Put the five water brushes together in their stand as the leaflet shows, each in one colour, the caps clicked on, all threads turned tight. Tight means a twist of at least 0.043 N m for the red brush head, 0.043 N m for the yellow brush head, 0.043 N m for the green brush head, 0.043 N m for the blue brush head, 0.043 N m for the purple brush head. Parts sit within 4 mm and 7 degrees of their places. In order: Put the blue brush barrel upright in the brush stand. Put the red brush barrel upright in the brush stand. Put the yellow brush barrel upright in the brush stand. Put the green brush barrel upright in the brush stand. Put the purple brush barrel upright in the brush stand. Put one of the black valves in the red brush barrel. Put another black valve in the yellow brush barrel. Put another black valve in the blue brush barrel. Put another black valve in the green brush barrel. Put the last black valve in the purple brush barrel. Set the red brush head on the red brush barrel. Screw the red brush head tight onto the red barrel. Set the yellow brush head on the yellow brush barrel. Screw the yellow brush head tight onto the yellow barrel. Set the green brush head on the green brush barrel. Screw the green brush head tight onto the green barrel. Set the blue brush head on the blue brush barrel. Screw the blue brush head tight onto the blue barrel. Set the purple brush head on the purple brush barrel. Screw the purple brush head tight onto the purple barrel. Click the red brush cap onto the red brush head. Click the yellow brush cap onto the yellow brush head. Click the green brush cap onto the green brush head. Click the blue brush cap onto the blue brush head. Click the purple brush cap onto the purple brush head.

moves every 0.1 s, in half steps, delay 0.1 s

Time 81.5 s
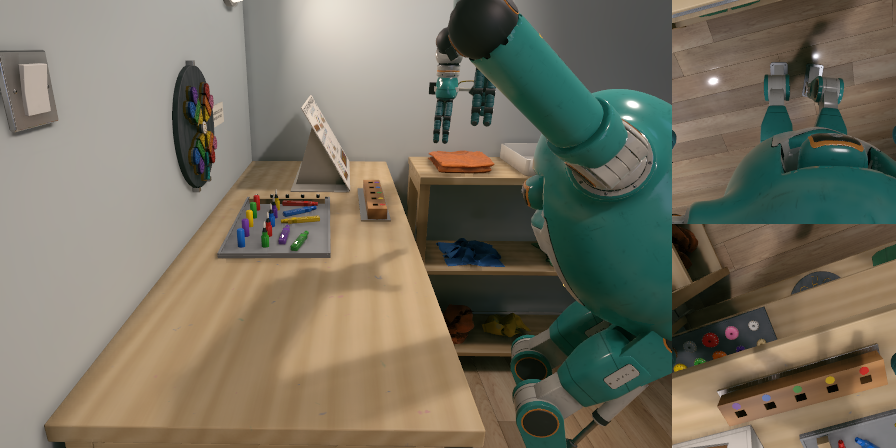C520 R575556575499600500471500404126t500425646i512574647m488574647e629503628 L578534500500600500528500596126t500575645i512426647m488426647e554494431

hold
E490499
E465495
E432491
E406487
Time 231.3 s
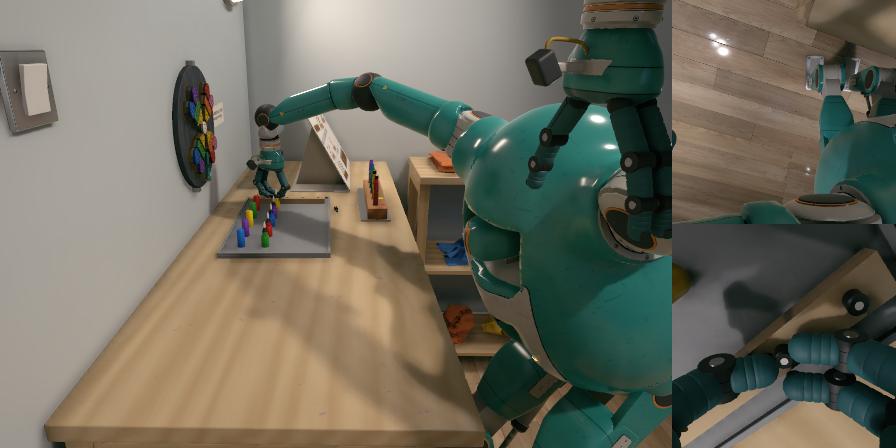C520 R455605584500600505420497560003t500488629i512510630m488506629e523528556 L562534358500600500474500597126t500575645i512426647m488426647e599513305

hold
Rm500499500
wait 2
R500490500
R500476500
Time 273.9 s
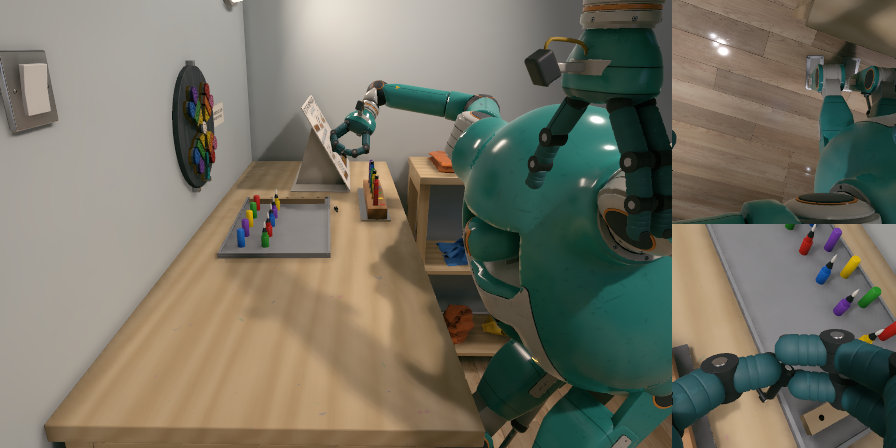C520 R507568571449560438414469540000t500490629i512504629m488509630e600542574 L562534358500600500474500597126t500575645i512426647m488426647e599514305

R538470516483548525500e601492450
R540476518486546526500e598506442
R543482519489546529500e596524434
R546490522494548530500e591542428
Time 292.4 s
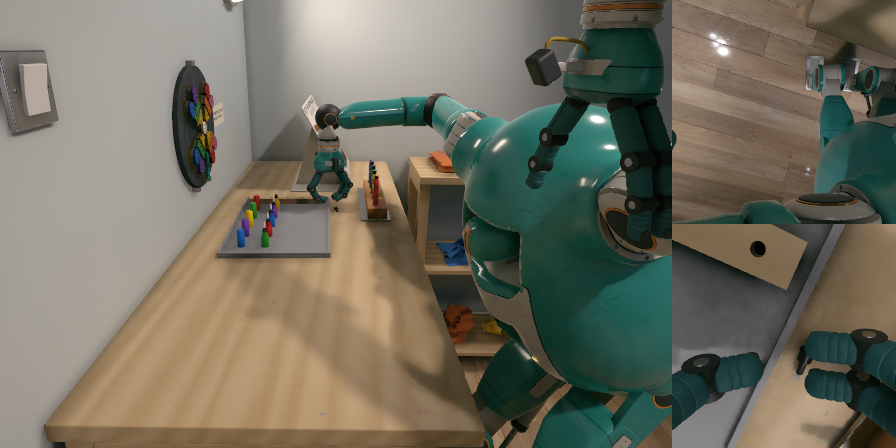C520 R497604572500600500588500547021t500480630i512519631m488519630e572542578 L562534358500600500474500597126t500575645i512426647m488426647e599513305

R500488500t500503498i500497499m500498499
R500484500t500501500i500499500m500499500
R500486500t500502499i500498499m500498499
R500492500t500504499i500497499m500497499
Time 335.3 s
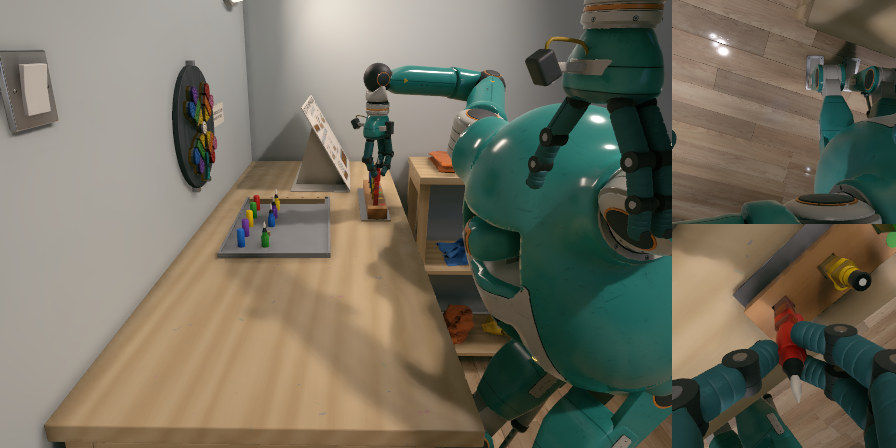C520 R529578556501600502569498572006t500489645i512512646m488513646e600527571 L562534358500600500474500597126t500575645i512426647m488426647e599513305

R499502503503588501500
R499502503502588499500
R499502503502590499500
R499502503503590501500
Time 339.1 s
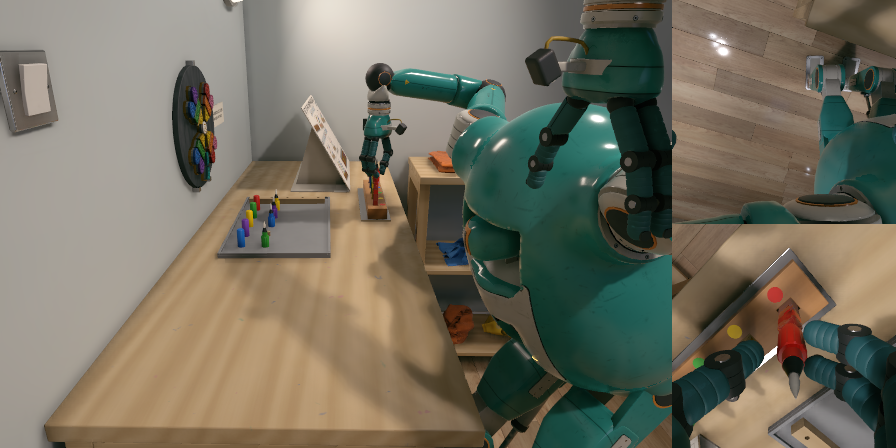C520 R529578558500600498444498417023t500479645i512519646m488519646e602533572 L562534358500600500475500597126t500575645i512426647m488426647e600513305

R497500499499394498500e487516507
R496502499500392500500
R497500499500394500500
R497500499499394498500e489516506
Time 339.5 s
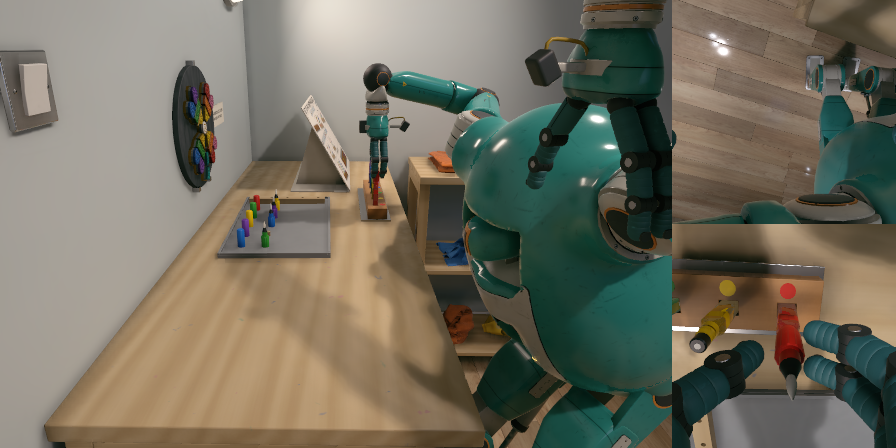C520 R529578557501600499519499402023t500479645i512519646m488519646e599538574 L562534358500600500474500597126t500575645i512426647m488426647e599513305

R497500499499392498500
R499500498500392500500e497494499
R499500496498394501500
R499500498498394501500e494506500
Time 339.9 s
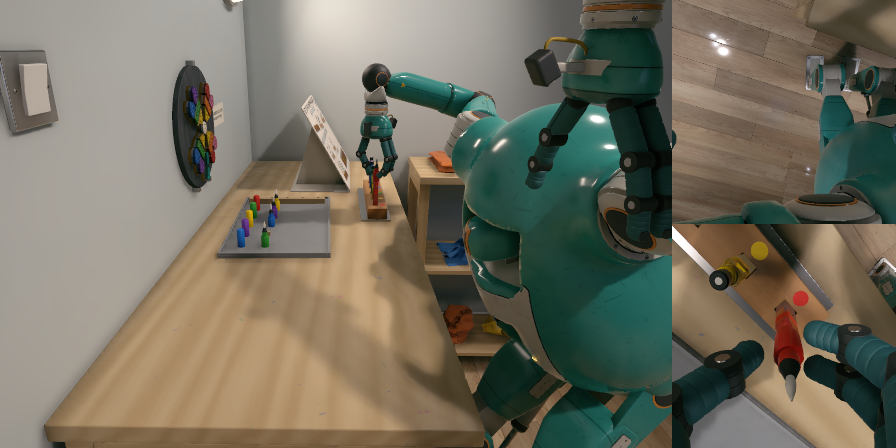C520 R528578557501600501584499445023t500479645i512519646m488519646e597541575 L562534358500600500474500597126t500575645i512426647m488426647e599513305

R499500498498394501500e494506500
R501500497500394500500e501492497
R501500497500394500500e503488497
R501500497497394499500
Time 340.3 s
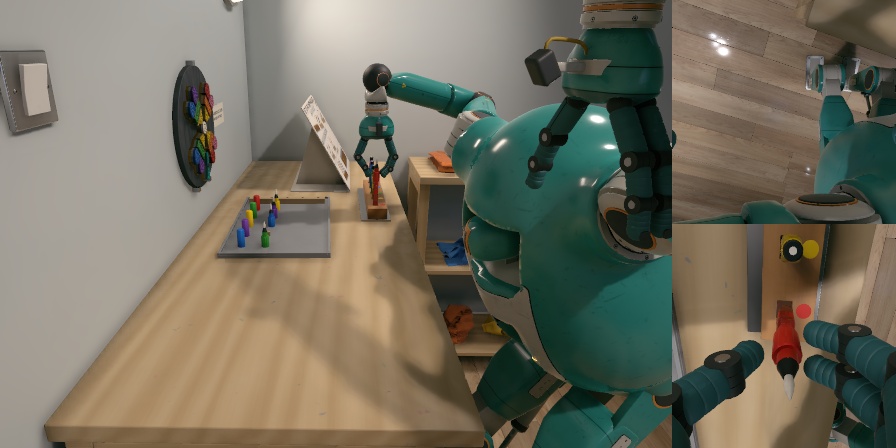C520 R528578556501600501598499521023t500479645i512519646m488519646e597541575 L562534358500600500474500597126t500575645i512426647m488426647e599513305

R501500497497394499500e504496499
R502500499498392501500e505492496
R504500499500394500500
R501500497497394499500e500502500
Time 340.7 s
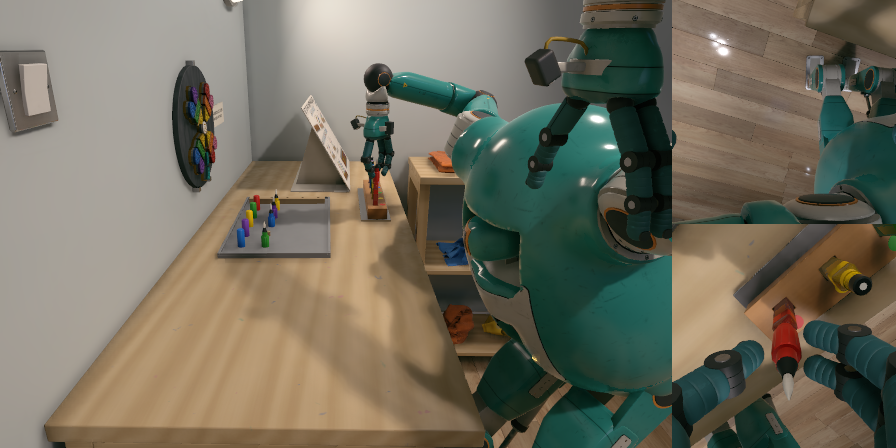C520 R529578556500600501554499584023t500479645i512519646m488519646e598540574 L562534358500600500474500597126t500575645i512426647m488426647e599513305

R502500499497392499500e504498499
R503500501499392498500e503508501
R503500501500394500500e506496498
R503500501497394499500
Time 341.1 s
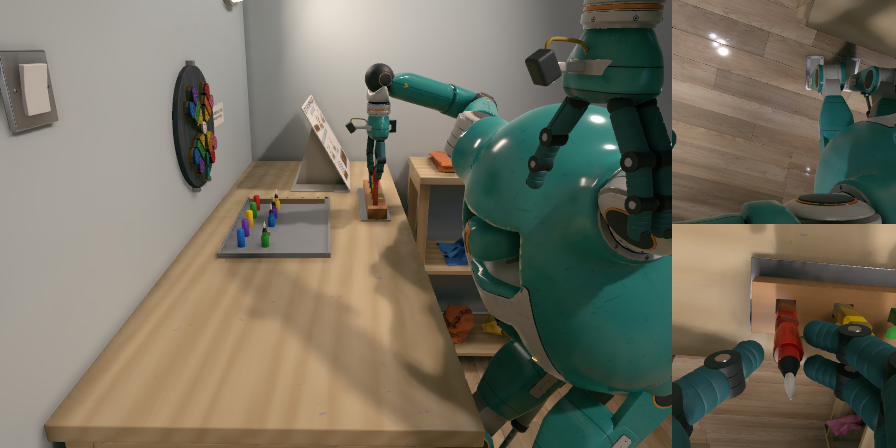C520 R529578556500600501478499597023t500479645i512519646m488519646e598542574 L562534358500600500474500597126t500575645i512426647m488426647e599513305

R503500501497394499500e500508500
R501500502499392498500e502496499
R501498502499392498500e500496500
R503498501499392498500
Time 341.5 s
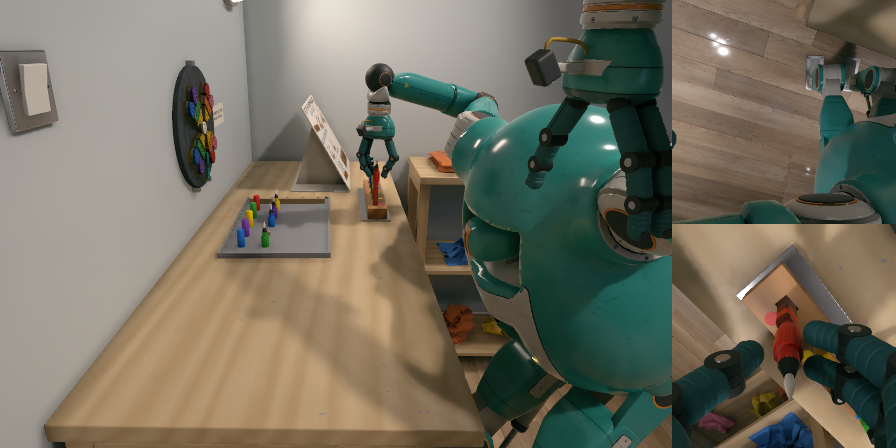C520 R529578556500600501415500553023t500479645i512519646m488519646e598541574 L562534358500600500474500597126t500575645i512426647m488426647e599513305

R501500502497396499500e495522504
R499502503498420501500e500504500
R501500502500452500500e508486497
R500500500500478500500
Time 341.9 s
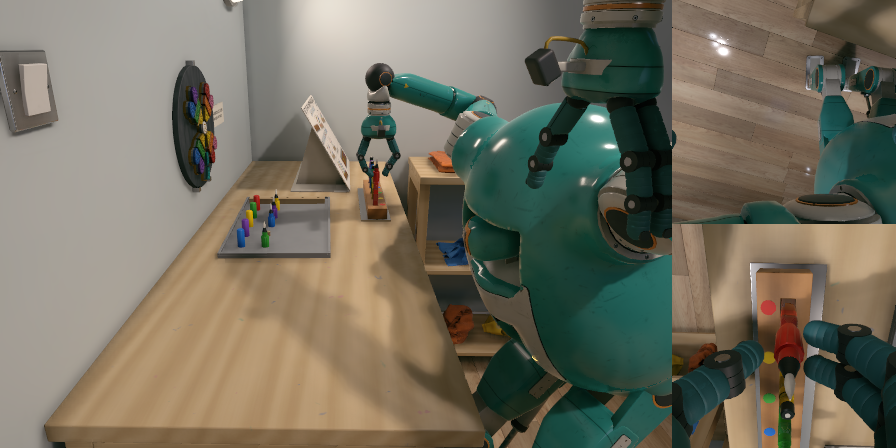C520 R529578557500600500401500490023t500479645i512519646m488519646e598543575 L562534358500600500475500597126t500575645i512426647m488426647e599513305

R500500500500492500500
hold
hold
Rt500503500i500497500m500498500
Rt500505500i500496500m500496500
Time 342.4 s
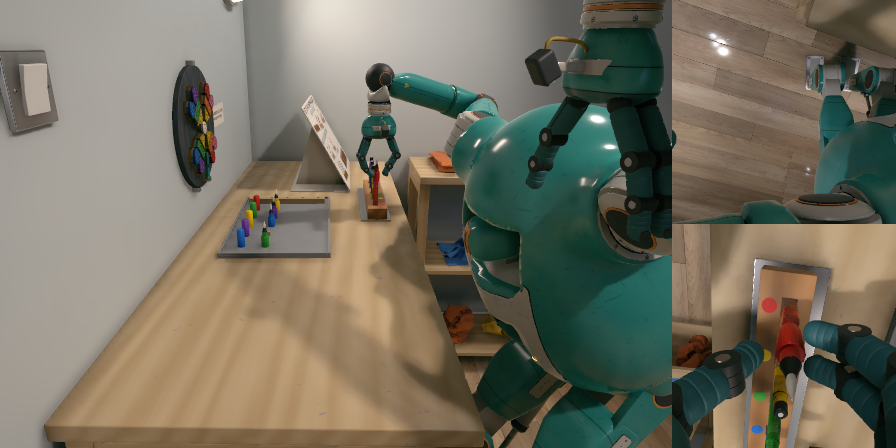C520 R530578557500600500401500483023t500479645i512519646m488519646e598542574 L562534358500600500474500597126t500575645i512426647m488426647e599513305

Rt500505500i500496500
Rt500505500i500496500m500496500
Rt500505500i500496500m500496500
Rt500505500i500496500
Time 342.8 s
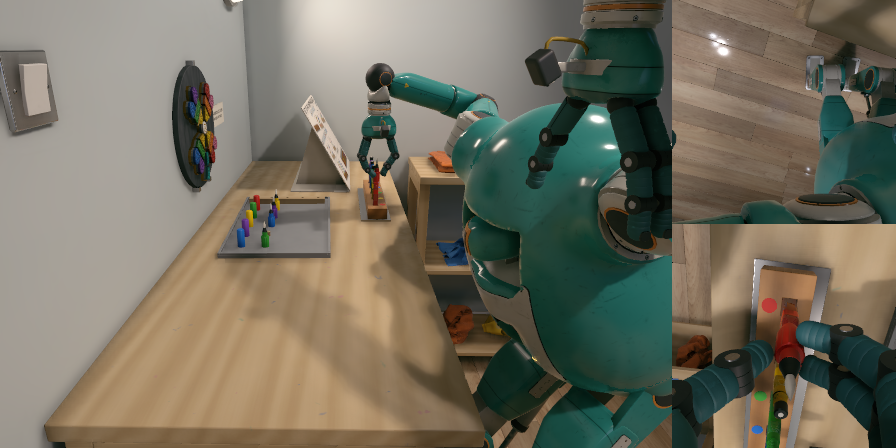C520 R530578557500600500401500483012t500486645i512515646m488515646e598542574 L562534358500600500474500597126t500575645i512426647m488426647e599513305

Rt500499500i500495500m500496500
Rt500505498i500497499m500497499
Rt500511495i500493497m500493497
Rt500518491i500490495m500490495
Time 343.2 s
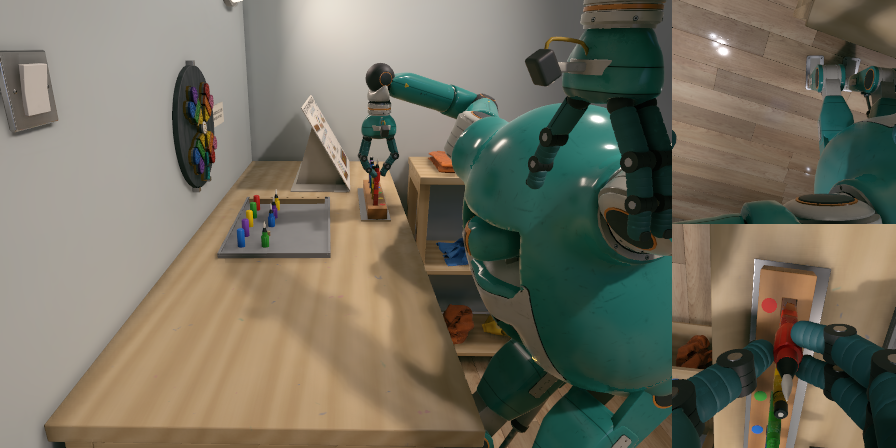C520 R530578557500600500401500484009t500487646i512512647m488513646e598542574 L562534358500600500474500597126t500575645i512426647m488426647e599513305

R500500500500502500500t500516492
R500500500500518500500t500515493i500489495m500489495e506488498
R499500498500540500500t500514494m500489496
R501500497502568499500
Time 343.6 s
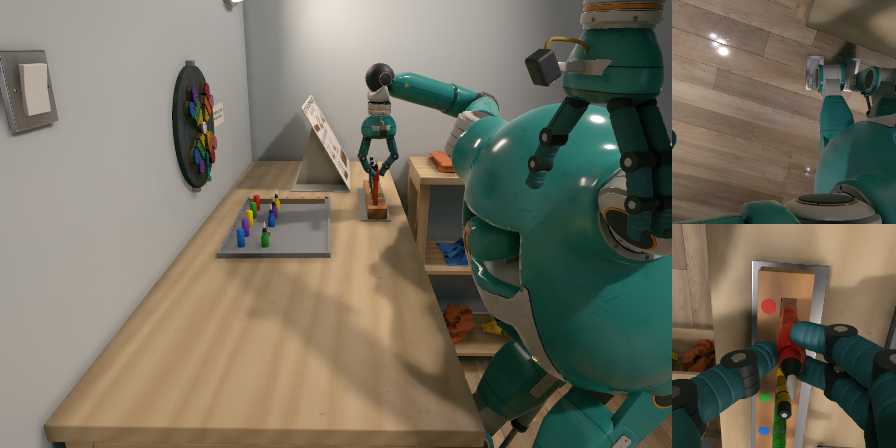C520 R530578557500600500400500493006t500489644i512512646m488512646e599541574 L562534358500600500474500597126t500575645i512426647m488426647e599513305

R499500498502592499500
R499500498501604502500e508470493
R499500498501606502500
R499500498503608501500e504492499
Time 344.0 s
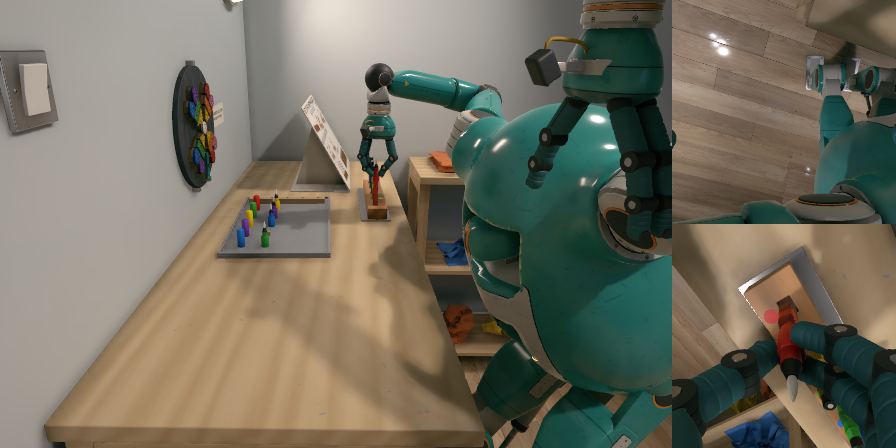C520 R529578556500600500418500557006t500489645i512512646m488512646e600536573 L562534358500600500474500597126t500575645i512426647m488426647e599513305

R497500499503606501500
R497500499501606502500e497496499
R497500499500606500500e495508504
R497500499500608500500
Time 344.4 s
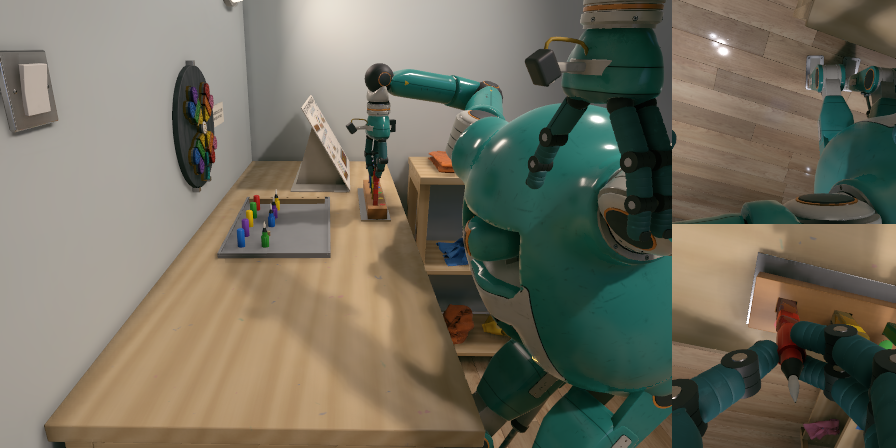C520 R529578556500600500483500599006t500489645i512512646m488513646e600534573 L562534358500600500474500597126t500575645i512426647m488426647e599513305

R498500501503608501500e500498500
R498500501503608501500e498504501
R498500501503606501500
R499500503500606500500e500496500
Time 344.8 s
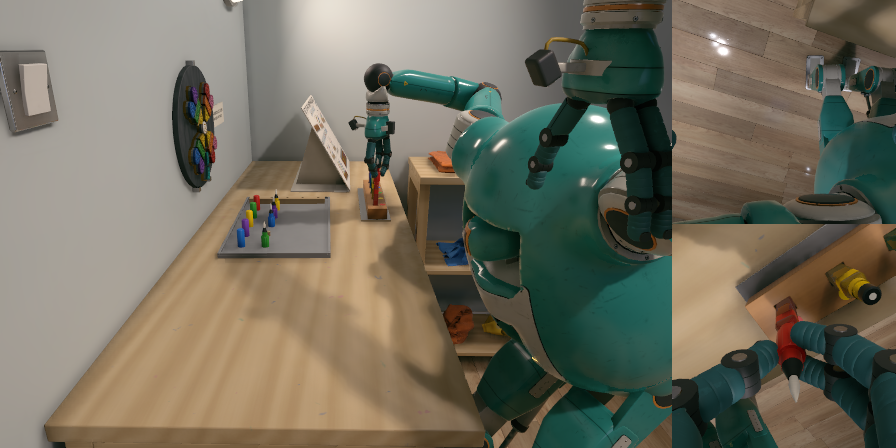C520 R528578556500600500559500581006t500489645i512512646m488513646e599535573 L562534358500600500474500597126t500575645i512426647m488426647e599513305

R499500503500606500500e496504501
R499502503502606499500
R499500503503608501500e498504501
R501500502503608501500
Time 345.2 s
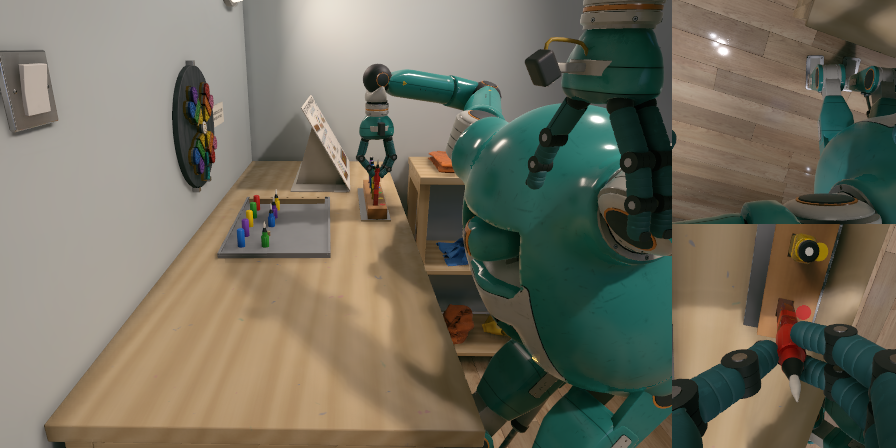C520 R528578556501600500599499516006t500489645i512512646m488513646e599534573 L562534358500600500474500597126t500575645i512426647m488426647e599513305

R501502502500608500500e504496499
R501500502500606500500e496508501
R501500502503606501500
R503500503503606501500
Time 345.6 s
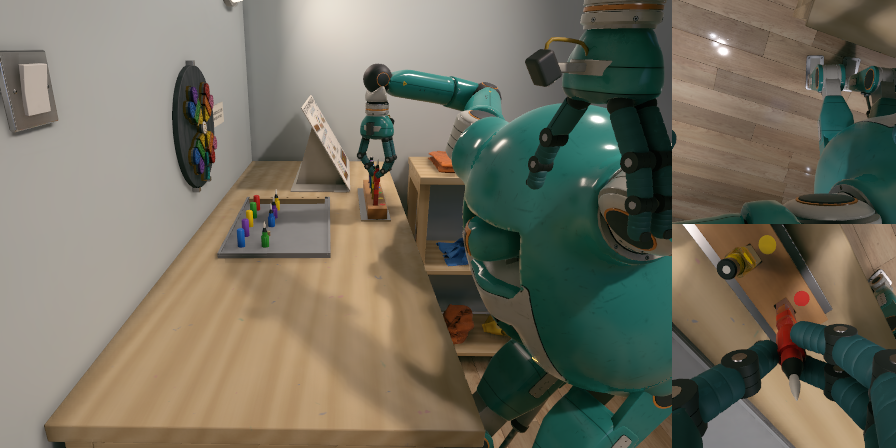C520 R528578557500600500580500440006t500489645i512512646m488513646e599535573 L562534358500600500474500597126t500575645i512426647m488426647e599513305

R504500501502606499500e503506501
R503500501500608500500
R501500502500608500500e500502500
R503500501502608499500e503504501
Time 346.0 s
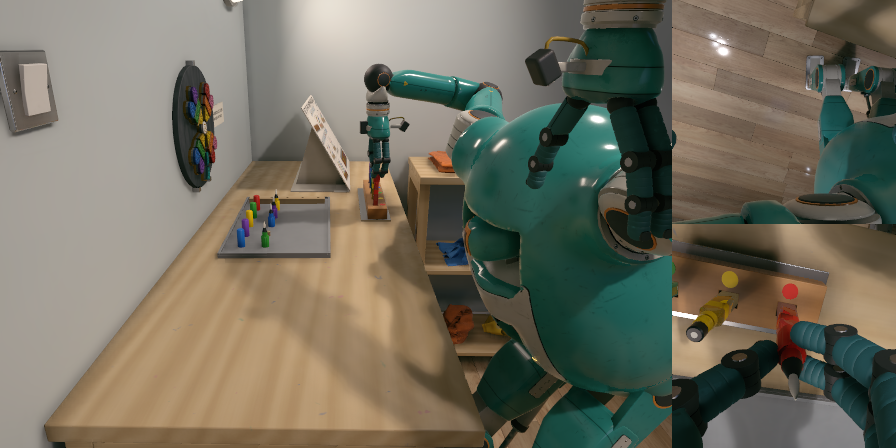C520 R529578557500600500514500401006t500489645i512512646m488513646e600535573 L562534358500600500475500597126t500575645i512426647m488426647e599513305

R504500499503606501500
R504500499503606501500
R502500499500604500500e502498499
R499500498500580500500e497512503
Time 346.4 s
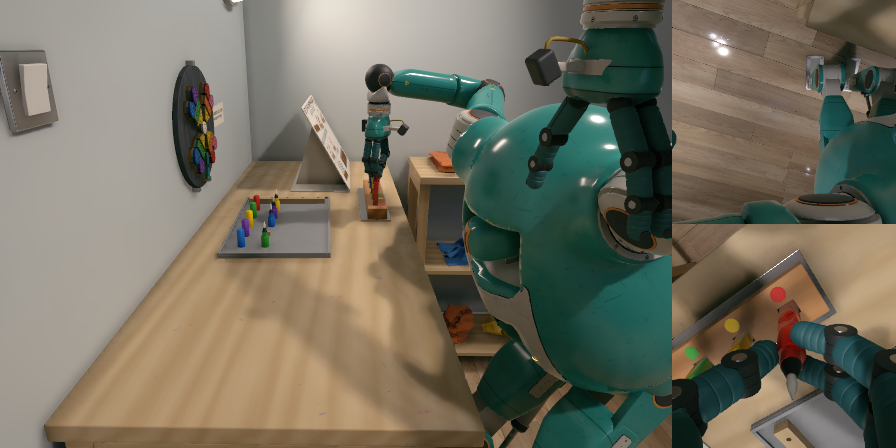C520 R530578557500600501439501420006t500489645i512512646m488513646e601533572 L562534358500600500475500597126t500575645i512426647m488426647e599513305

R499500498500550500500
R502500499500524500500
hold
R500500500
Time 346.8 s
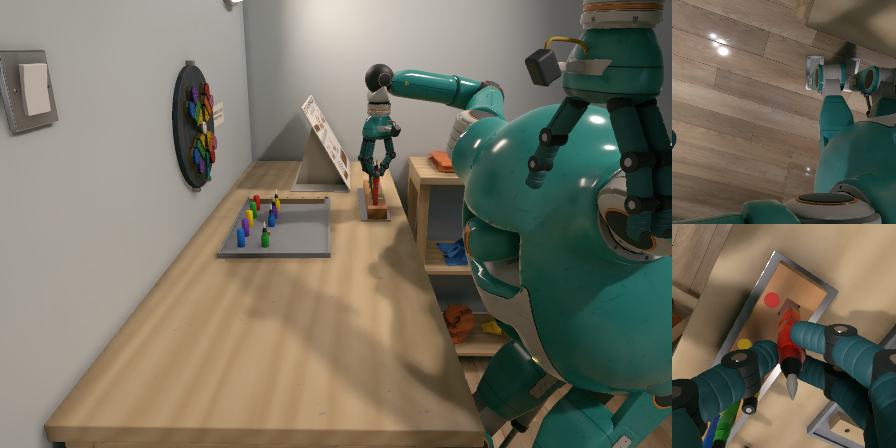C520 R530578557500600500417500445006t500489645i512512646m488513646e601534573 L562534358500600500474500597126t500575645i512426647m488426647e599513305

hold
Rt500511495i500491496m500490496
Rt500504499i500496499m500496499
Rt500499500i500501500m500501500
Rt500498500i500502500m500502500
Rt500497500i500503500m500503500
Rt500497500i500504500m500504500
Rt500494500i500506500m500506500
Ri500504500m500504500
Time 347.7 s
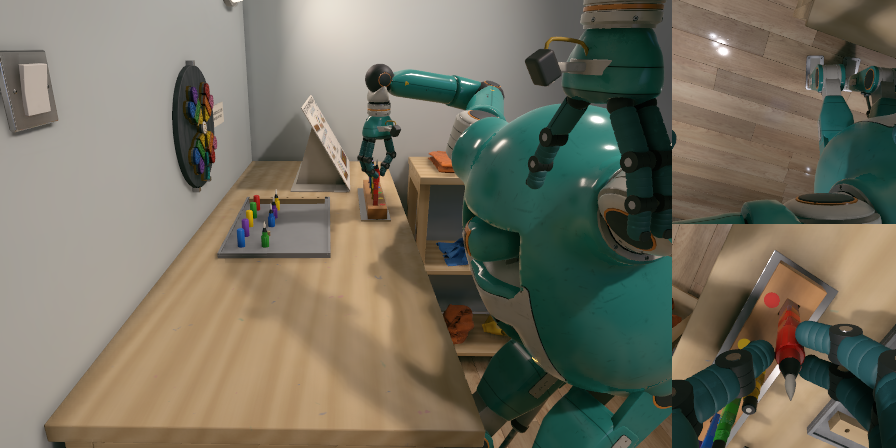C520 R530578557500600500417500444014t500485645i512516646m488516646e601534573 L562534358500600500474500597126t500575645i512426647m488426647e599513305

Rt500496500m500502500
hold
R500500500500498500500
R500500500500482500500
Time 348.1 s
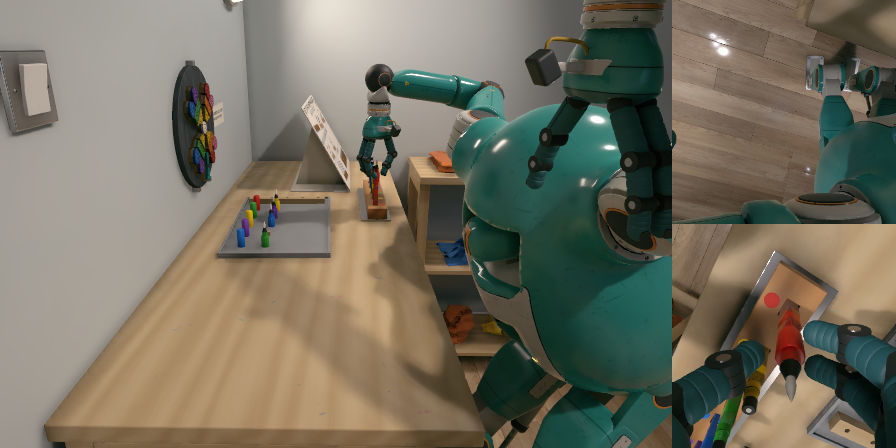C520 R530578557500600500417500444023t500480645i512519646m488520646e601534573 L562534358500600500474500597126t500575645i512426647m488426647e599513305

R498500501500460500500
R498500501500432500500
R499500503500408500500
R498500501499396498500
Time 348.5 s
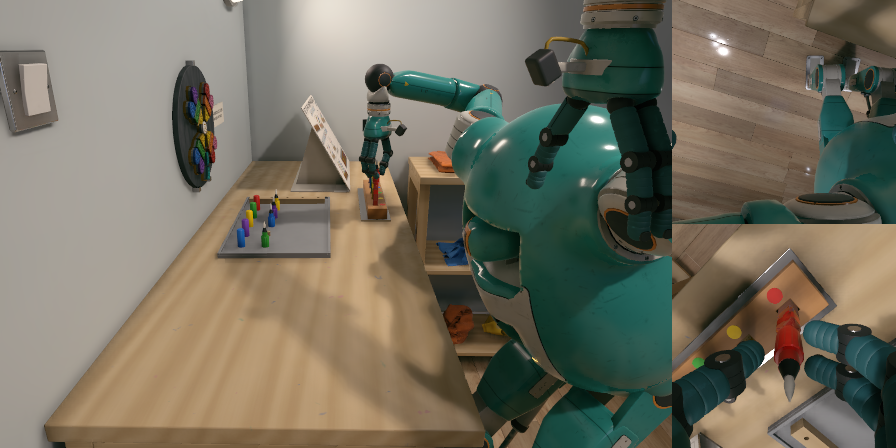C520 R529578557500600500444500417023t500480645i512519646m488520646e600536573 L562534358500600500474500597126t500575645i512426647m488426647e599513305

R498500501499394498500
R498500501497394499500
R497500499498394501500e496498499
R497500499500394500500
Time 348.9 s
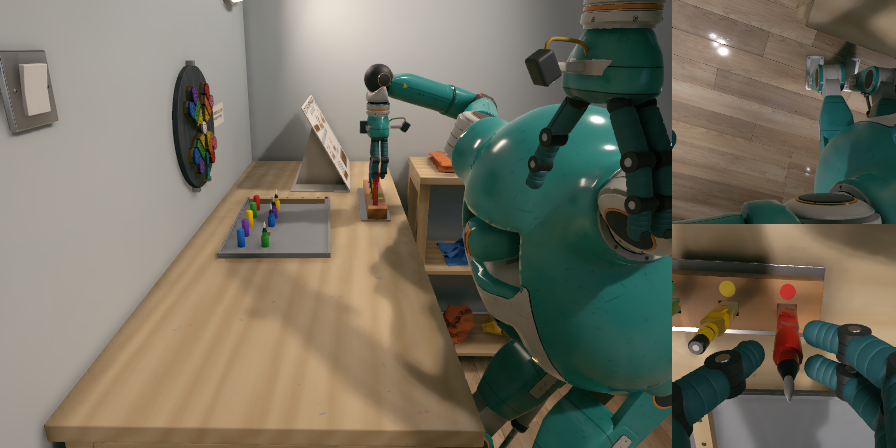C520 R529578557500600500519500402023t500480645i512519646m488520646e598542574 L562534358500600500474500597126t500575645i512426647m488426647e599513305

R497500499500392500500e492502501
R497500499499392498500e500490500
R497500499499394498500
R499500498500394500500e498506501
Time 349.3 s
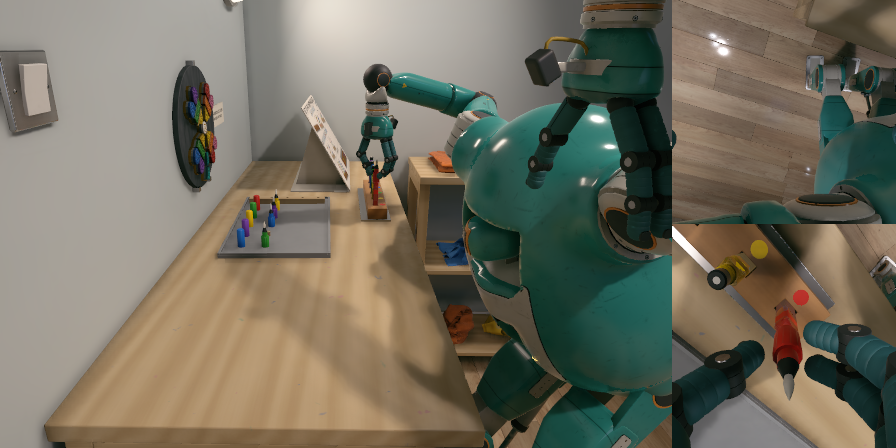C520 R528578557500600501583500445023t500480645i512519646m488520646e598541574 L562534358500600500475500597126t500575645i512426647m488426647e599513305

R499500498498394501500e501494497
R501500497497394499500
R501498497499394498500e494508502
R499500498500392500500e502494499
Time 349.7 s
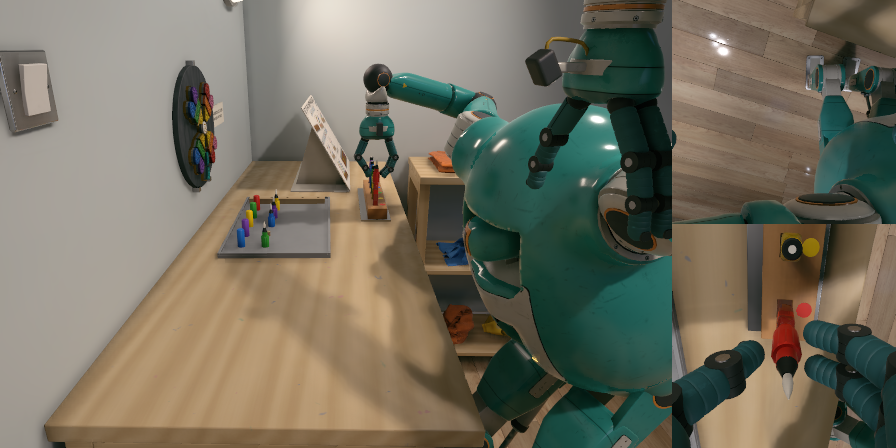C520 R528578556500600500598500520023t500480645i512519646m488520646e597541575 L562534358500600500474500597126t500575645i512426647m488426647e599513305

R501500497498392501500
R503500497497394499500e498508501
R502500499499394498500e504492499
R502500499500394500500
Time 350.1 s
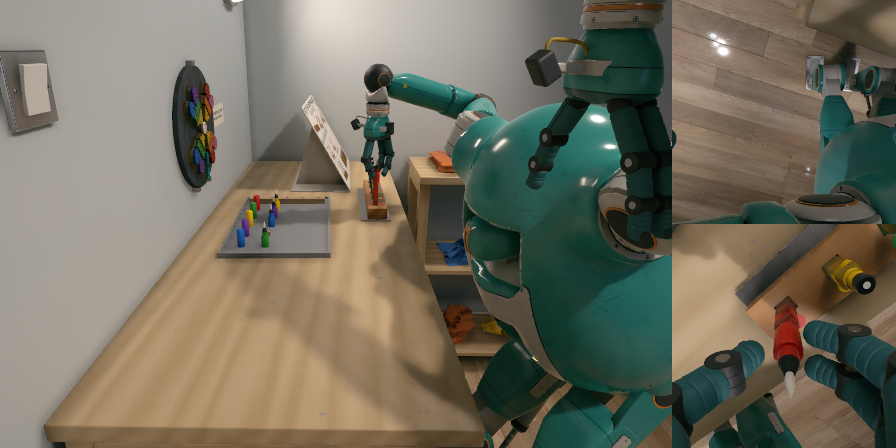C520 R529578556500600500554500584023t500480645i512519646m488520646e597542575 L562534358500600500474500597126t500575645i512426647m488426647e599513305

R502500499500394500500e504500499
R502500499499392498500e504492499
R503498501499392498500
R503500501497394499500e502504499
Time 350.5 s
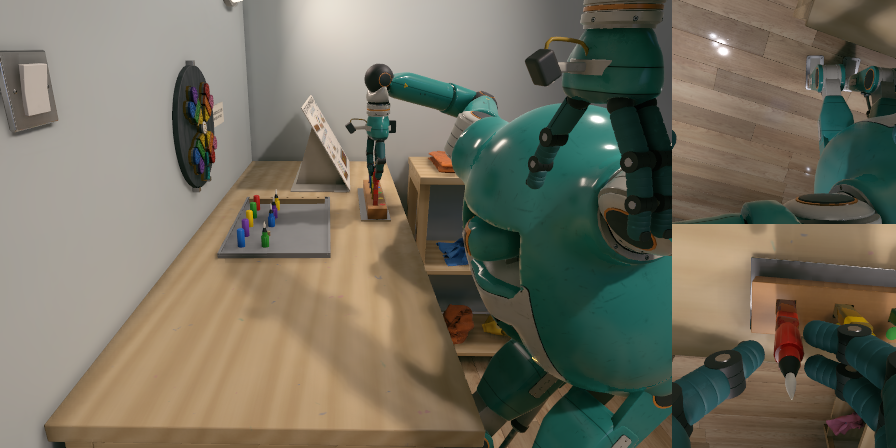C520 R529578556500600501477499597023t500480645i512519646m488520646e598541574 L562534358500600500474500597126t500575645i512426647m488426647e599513305

R503500501497394499500e506494498
R503500501499394498500
R503500501500394500500e502504499
R501500502497394499500e506492498
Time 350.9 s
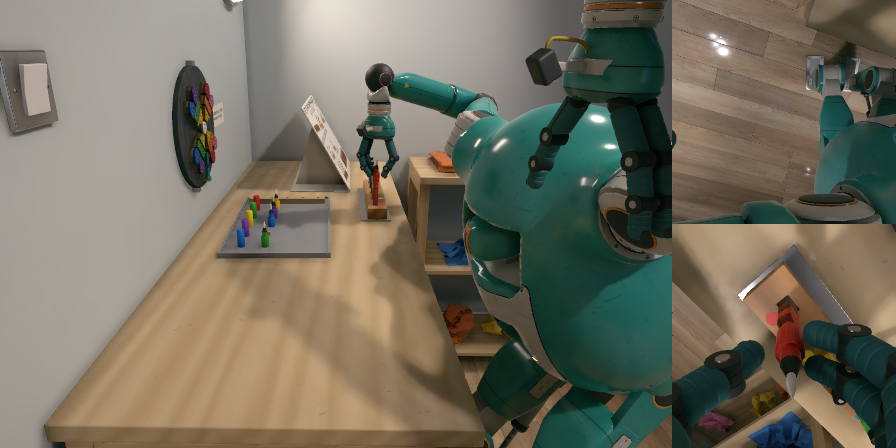C520 R530578556500600501415500553023t500480645i512519646m488520646e598542574 L562534358500600500475500597126t500575645i512426647m488426647e599513305

R501498502497396499500
R501500502500420500500
R499502503500450500500
R501500502500478500500
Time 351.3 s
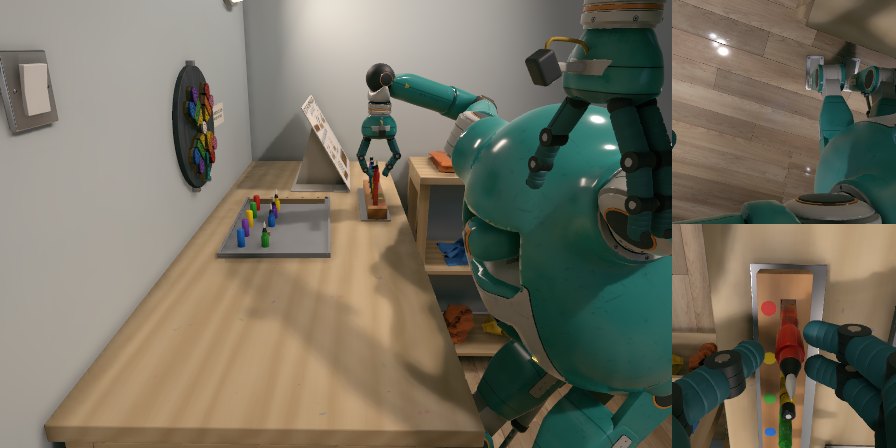C520 R530578556500600500401500490023t500480645i512519646m488520646e598543574 L562534358500600500474500597126t500575645i512426647m488426647e599513305

R500500500500494500500
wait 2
Rt500503500i500497500m500498500
Rt500505500i500496500m500496500
Ri500496500
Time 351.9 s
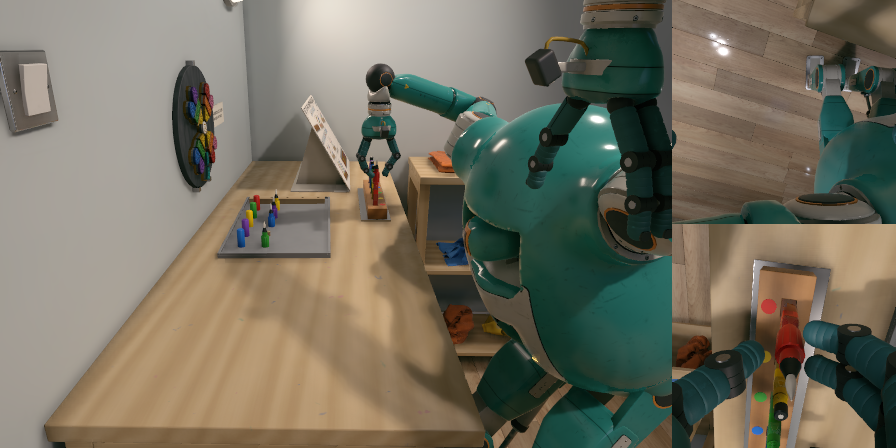C520 R530578557500600500401500484022t500480645i512519646m488519646e598544575 L562534358500600500474500597126t500575645i512426647m488426647e599513305

Rt500505500i500496500m500496500
Rt500505500i500496500m500496500
Rt500505500i500496500m500496500
Rt500499500i500495500m500499500
